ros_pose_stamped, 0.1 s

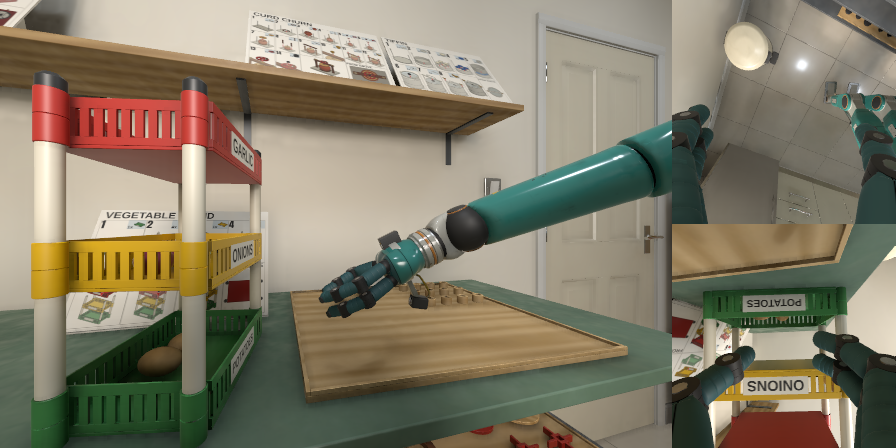R 501 -280 980, 48 76 -44, -85 53 -2, 52, tips 0 -35 145, 12 34 146, -12 34 146. L 234 522 1116, 0 0 -100, 0 -100 0, 126, tips 0 75 145, 12 -74 147, -12 -74 147. Base. Head -36 0. Camera 180 -53 1089, 81 -59 0, -59 -81 0
right_pose: {position: {x: 0.5008, y: -0.2801, z: 0.9796}, orientation: {x: -0.417, y: 0.738, z: 0.250, w: 0.468}}
right_gripper: {position: 0.0518}
right_thumb: {thumb_x: 0.0000, thumb_y: -0.0351, thumb_z: 0.1449}
right_index: {index_x: 0.0115, index_y: 0.0337, index_z: 0.1463}
right_middle: {middle_x: -0.0115, middle_y: 0.0339, middle_z: 0.1465}
left_pose: {position: {x: 0.2342, y: 0.5217, z: 1.1161}, orientation: {x: -1.000, y: 0.001, z: 0.000, w: 0.000}}
left_gripper: {position: 0.1261}
left_thumb: {thumb_x: 0.0000, thumb_y: 0.0751, thumb_z: 0.1454}
left_index: {index_x: 0.0115, index_y: -0.0740, index_z: 0.1466}
left_middle: {middle_x: -0.0115, middle_y: -0.0740, middle_z: 0.1465}
base: {forward: 0.0000, left: 0.0000, turn_left: 0.000}
head: {pan: -0.630, tilt: 0.000}

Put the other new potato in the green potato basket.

finished: true
